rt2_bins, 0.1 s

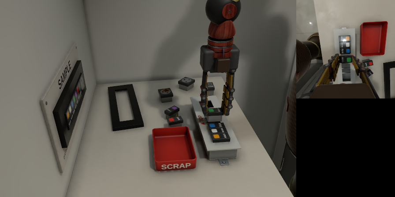R 408 231 106, 0 1 -100, 92 40 0, 46. Camera 301 942 544, 35 -79 -50, -92 -38 -5

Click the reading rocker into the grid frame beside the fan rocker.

0 128 127 126 128 128 128 193
